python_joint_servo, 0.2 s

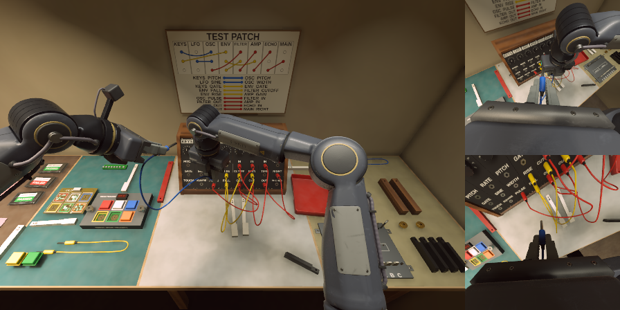R joints -12 60 50 66 123 -90 86, 512 67 234, 5 -2 -100, -43 -90 0, 12. L joints 80 35 121 105 134 -61 3, 447 182 414, 56 -47 -68, -62 -79 3, 12. Torso joints 546. Base. Head 0 42. Camera 57 2 746, 74 0 -67, 0 -100 0
right.servo_j([-0.215, 1.041, 0.866, 1.143, 2.152, -1.563, 1.496])
right.gripper.move(0.012)
left.servo_j([1.398, 0.613, 2.110, 1.824, 2.345, -1.067, 0.053])
left.gripper.move(0.012)
torso.move(0.546)
base.move(0.000, 0.000, 0.000)
head.move(-0.002, 0.733)

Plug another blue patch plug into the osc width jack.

right.servo_j([-0.252, 1.058, 0.833, 1.115, 2.049, -1.522, 1.389])
right.gripper.move(0.000)
left.servo_j([1.491, 0.594, 2.054, 1.898, 2.259, -1.012, 0.138])
left.gripper.move(0.000)
head.move(-0.004, 0.733)
